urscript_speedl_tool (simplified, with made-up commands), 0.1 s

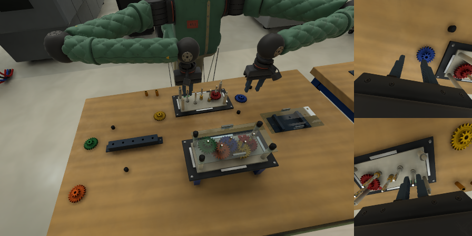R 22 517 547, 0 100 0, -99 0 -15, 17. L 328 527 569, 0 100 0, -100 0 -9, 41. Camera 587, -4 79 61, 100 5 0

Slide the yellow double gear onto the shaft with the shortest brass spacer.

right: speedl(in_tool([-0.006, 0.006, -0.122, 0.00, 0.00, 0.00]), a=5)
right: rq_move(216)
left: speedl(in_tool([0.000, 0.000, 0.000, 0.00, 0.00, 0.00]), a=5)
left: rq_move(160)
